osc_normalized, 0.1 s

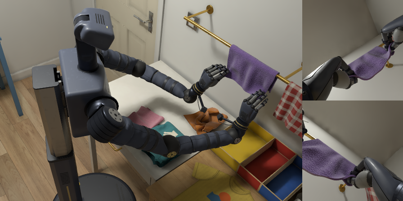R 746 -161 1201, 82 34 46, -42 -17 89, 0, tips 15 37 126, 20 50 125, 5 49 125, -12 47 122, -28 49 109. L 680 16 1190, 91 2 42, 38 35 -85, 0, tips 15 -37 125, 18 -50 125, 5 -50 126, -13 -47 122, -28 -49 110. Base. Camera -40 -978 2095, 25 68 -69, 96 -29 6

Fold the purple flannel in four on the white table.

[-0.025, -0.014, 0.006, -0.025, 0.077, 0.000, 1.00, 0.000, 0.000, 0.000, 0.000, 0.000, 0.000, 0.000, 0.000, 0.000, 0.000, 0.000, 0.000, 0.000, 0.000, 0.000, -0.030, -0.009, 0.007, -0.027, 0.065, 0.001, 1.00, 0.000, 0.000, 0.000, 0.000, 0.000, 0.000, 0.000, 0.000, 0.000, 0.000, 0.000, 0.000, 0.000, 0.000, 0.000, 0.000, 0.000, 0.000]
